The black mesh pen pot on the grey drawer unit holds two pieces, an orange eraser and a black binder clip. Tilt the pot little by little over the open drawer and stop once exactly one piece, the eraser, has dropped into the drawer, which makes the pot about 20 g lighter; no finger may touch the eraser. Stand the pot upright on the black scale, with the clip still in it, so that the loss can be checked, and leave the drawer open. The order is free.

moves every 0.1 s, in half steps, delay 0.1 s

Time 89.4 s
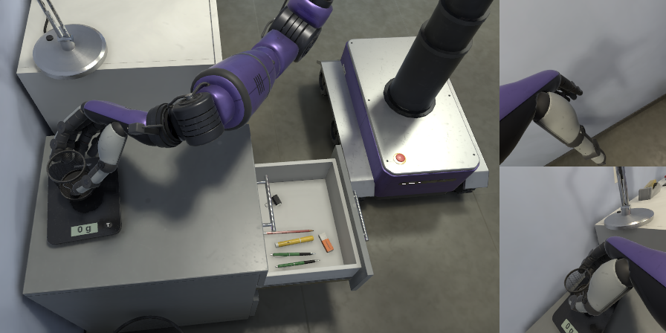C560 R406711365436561453441500581072t526531718i536629720m507629719r478623713l452627691e535702471 L684655327500600500489500599168t526519716i537318718m507317719r478316713l451319680e795604397

hold
hold
R501500502
hold
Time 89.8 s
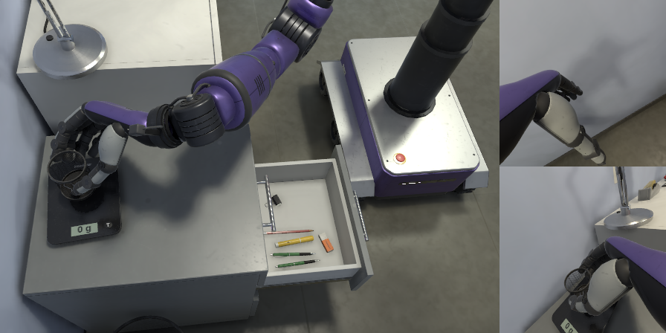C560 R406712365436561454441500581072t526531718i536629720m507629719r478623713l452627691e535702470 L684655327500600500489500599168t526519716i537318718m507317719r478316713l451319680e795604397

hold
Rt502517498m501494499
hold
hold
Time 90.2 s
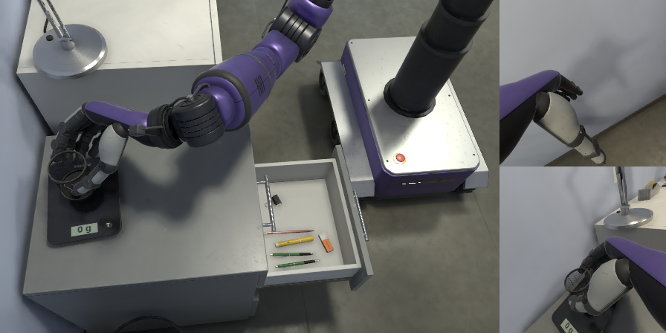C560 R406712365436561454441500581072t526531718i536629720m507629719r478623713l452627691e535702470 L684655327500600500489500599168t526519716i537318718m507317719r478316713l451319680e795604397

R499512503
R499524503
R501528502
R501522502
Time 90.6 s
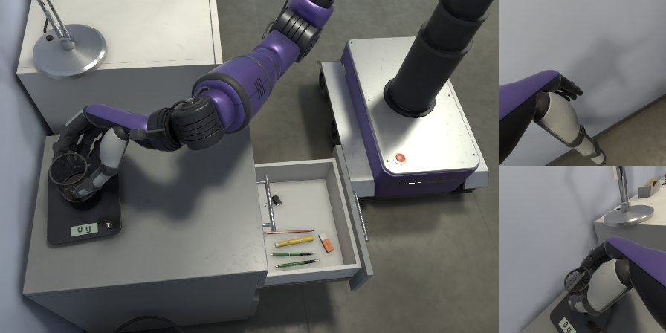C560 R406716365436562454441500581072t526531718i537629720m507629719r478623713l452627691e536702471 L684655327500600500489500599168t526519716i537318718m507317719r478316713l451319680e795604397

R502516503
R502510503
R501504502
hold
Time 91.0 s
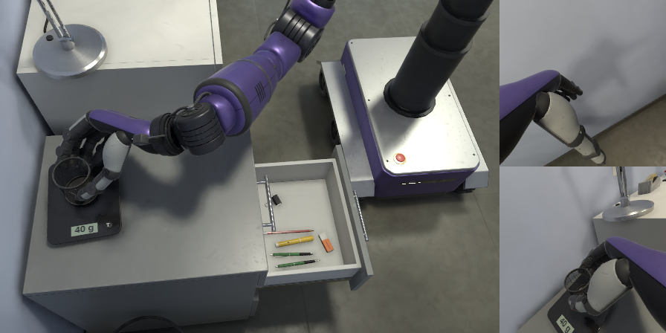C560 R406719365436561454441500581072t527530718i537629720m507629719r478623713l452627691e537703471 L684655327500600500489500599168t526519716i537318718m507317719r478316713l451319680e795604397

R499500503
hold
Rt501513498i499492498m500496499
R501498502t500504500i500497500m500499500
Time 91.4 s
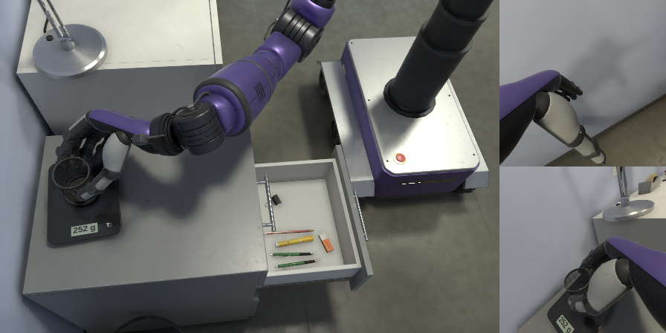C560 R406719366436561454441500581072t527530718i537629720m507629719r478623713l452627691e537703471 L684655327500600500489500599168t526519716i537318718m507317719r478316713l451319680e795604397

R501496502t500499500i500501500m500501500r500501500l500501500
R501492502t500498500i500502500m500502500r500503500l500503500
R502488503t500497500i500503500m500503500r500504500l500504500
R502484503t500496500i500504500m500504500r500505500l500505500
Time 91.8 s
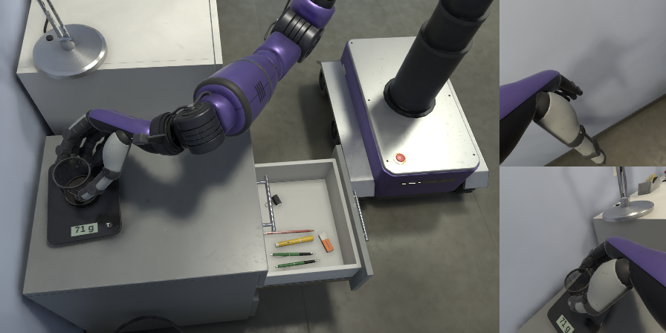C560 R406718366436561454441500581078t527528718i537632720m507632720r478626713l452630691e537703471 L684655327500600500489500599168t526519716i537318718m507317719r478316713l451319680e795604397

R503478505t500490500i500512500m500512500r500518500l501513500e492494486
R506466506t500484500i500519500m500519500r500525500l500525500e492494486
R510452508t500479500i500524500m500524500r500528500l499528497e492494484
R511438510t500480500i500521500m500522500r500523500l499522495e493492481
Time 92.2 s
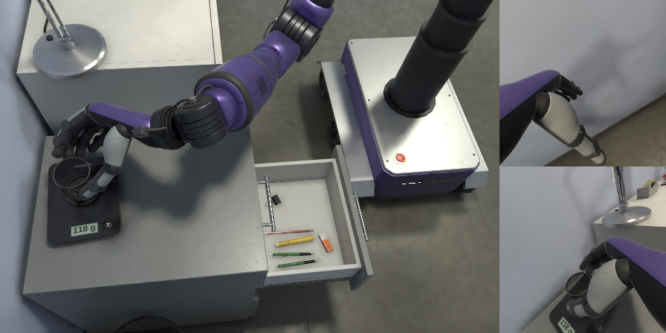C560 R408711367436561454441500581115t526511718i537652720m507652720r478652713l452657691e536703472 L684655327500600500489500599168t526519716i537318718m507317719r478316713l451319680e795604397

R512430511t500488500e491492477
R514422510e490490476
R515420512e488488472
R514424510e488486472
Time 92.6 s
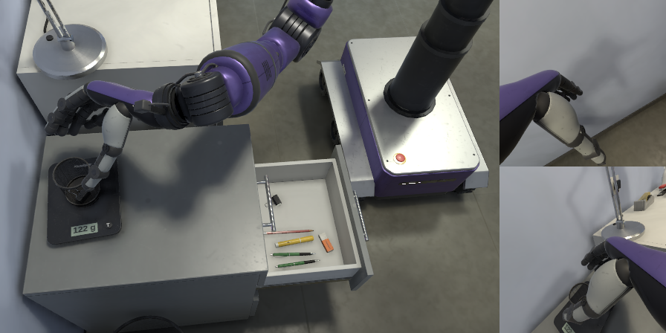C560 R411694369436562454441500581140t526499718i537665720m507665720r478665713l452666687e534702470 L684655327500600500489500599168t526519716i537318718m507317719r478316713l451319680e795604397

R510438508e488488472
R503466505
hold
R498500501
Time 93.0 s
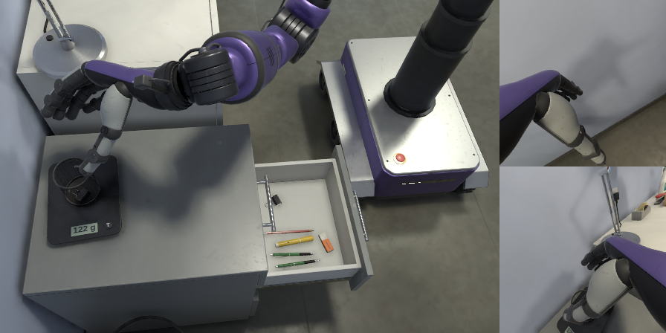C560 R412686370437562454441500581140t526499718i537665720m507665720r478666713l452666687e533700468 L684655327500600500489500599168t526519716i537318718m507317719r478316713l451319680e795604397

hold
hold
hold
hold
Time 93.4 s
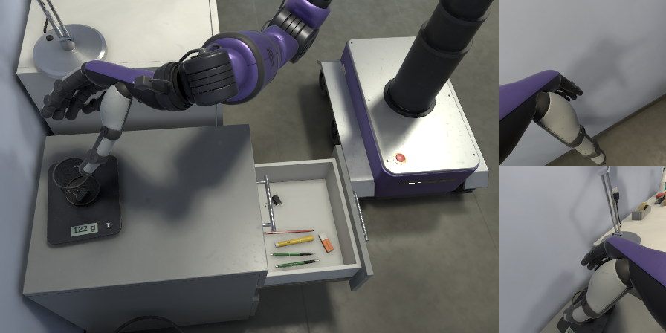C560 R412686370436561454441500581140t526499718i537665720m507665720r478666713l452666687e533701468 L684655327500600500489500599168t526519716i537318718m507317719r478316713l451319680e795604397

R499498503
hold
hold
R501498502
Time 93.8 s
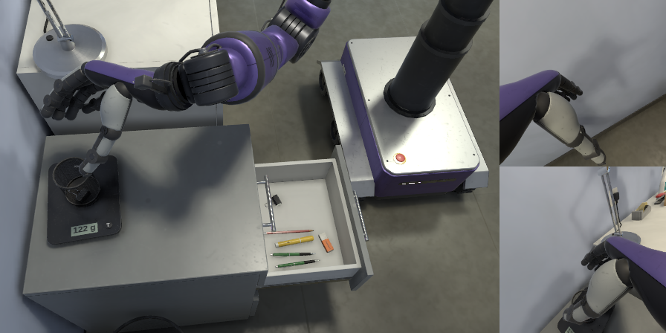C560 R412686370436561454441500581140t526499718i537665720m507665720r478666713l452666687e533701468 L684655327500600500489500599168t526519716i537318718m507317719r478316713l451319680e795604397

hold
hold
hold
hold
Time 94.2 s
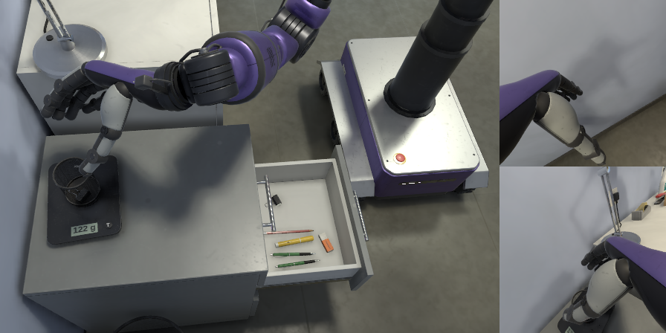C560 R412686370436561454441500581140t526499718i537665720m507665720r478666713l452666687e533701468 L684655327500600500489500599168t526519716i537318718m507317719r478316713l451319680e795604397

hold
hold
hold
hold
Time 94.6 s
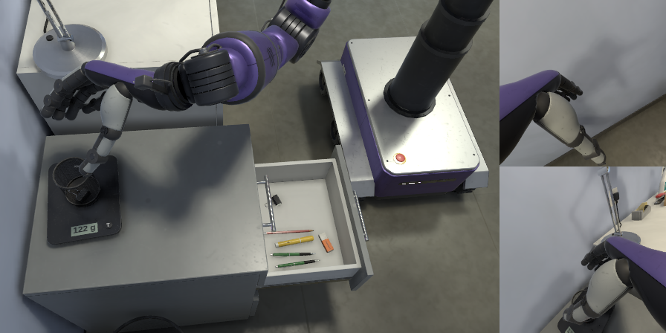C560 R412686370436561454441500581140t526499718i537665720m507665720r478666713l452666687e533701468 L684655327500600500489500599168t526519716i537318718m507317719r478316713l451319680e795604397

hold
hold
hold
hold
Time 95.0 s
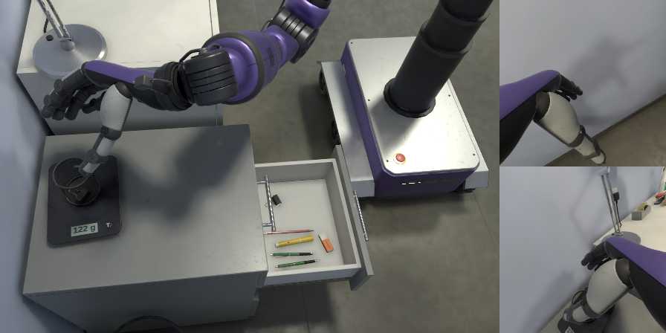C560 R412686370436561454441500581140t526499718i537665720m507665720r478666713l452666687e533701468 L684655327500600500489500599168t526519716i537318718m507317719r478316713l451319680e795604397

hold
